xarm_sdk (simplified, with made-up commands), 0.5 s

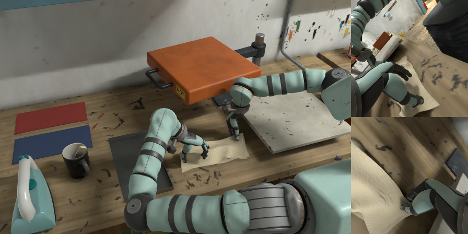R 533 62 23, -53 0 -85, 85 0 -53, 1, tips 13 28 105, 18 42 105, 3 42 106. L 467 250 40, 0 -2 -100, 2 100 -2, 53, tips 13 -6 105, 17 -72 106, 3 -72 105. Camera -271 556 832, 75 -24 -61, -32 -95 -1
right.set_servo_cartesian([533.1, 61.9, 22.6, -147.9, 0.1, 90.3])
right.set_gripper_position(13)
right.move_thumb(13.3, 28.4, 104.9)
right.move_index(17.9, 42.1, 105.5)
right.move_middle(3.5, 42.4, 105.6)
left.set_servo_cartesian([466.7, 249.8, 39.7, -178.9, -0.2, 178.6])
left.set_gripper_position(562)
left.move_thumb(12.9, -6.4, 104.8)
left.move_index(17.5, -72.4, 105.6)
left.move_middle(3.1, -72.1, 105.2)

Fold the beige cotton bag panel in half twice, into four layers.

right.set_servo_cartesian([533.2, 62.1, 22.5, -147.8, 0.2, 90.3])
right.set_gripper_position(0)
right.move_thumb(13.2, 31.2, 104.1)
right.move_index(17.7, 40.3, 104.9)
right.move_middle(3.5, 41.6, 105.2)
left.set_servo_cartesian([465.9, 249.6, 26.8, -178.7, -0.4, 177.8])
left.set_gripper_position(564)
left.move_thumb(12.9, -6.3, 104.8)
left.move_index(17.4, -72.6, 105.6)
left.move_middle(3.1, -72.3, 105.3)
